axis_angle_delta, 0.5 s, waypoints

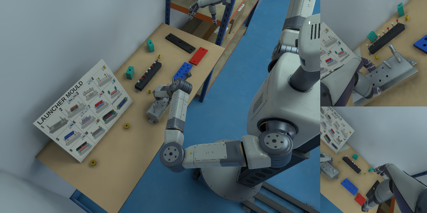R 461 -274 393, 0 0 -100, 100 0 0, 96, tips 15 -12 123, 21 106 124, 4 106 125, -13 107 122, -28 104 102. L 546 -7 60, -1 1 -100, -98 18 1, 52, tips 15 -13 124, 24 -80 125, 6 -80 125, -10 -43 56, -22 -42 51. Base. Camera 324 591 1045, 19 -48 -86, -93 -37 0

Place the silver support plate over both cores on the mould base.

right position: -0.1 0.0 0.0; thumb: 0.0 0.0 0.0
left position: 0.0 0.0 0.1; rotation: -0.69 -0.35 0.63 0.8; gripper: 7.1; thumb: 0.0 0.9 0.0; index: 0.0 -0.8 0.0; middle: 0.0 -0.8 0.0; ring: 0.0 0.2 0.4; little: 0.1 0.3 0.3
base: -0.1 0.0 0.0
